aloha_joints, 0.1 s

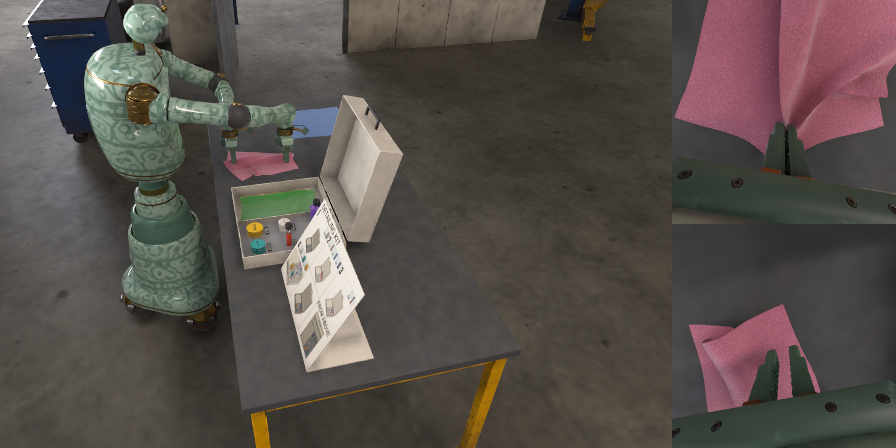R joints 88 9 -107 57 -111 84 -156, 569 -80 51, -2 0 -100, 0 -100 0, 14. L joints 68 13 -93 104 94 -107 123, 351 -5 31, 0 0 -100, -6 -100 0, 2. Torso joints 336. Base. Camera 280 -1950 1160, 21 76 -61, 97 -26 1
[1.186, 0.224, -1.618, 1.811, 1.643, -1.869, 2.141, 0.02, 1.532, 0.158, -1.861, 0.988, -1.943, 1.463, -2.717, 0.13, 0.336, 0.000, 0.000, 0.000]

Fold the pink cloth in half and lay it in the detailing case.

[1.186, 0.224, -1.618, 1.811, 1.643, -1.868, 2.141, 0.00, 1.466, 0.073, -1.861, 0.811, -1.932, 1.421, -2.781, 0.13, 0.336, 0.000, 0.000, 0.000]
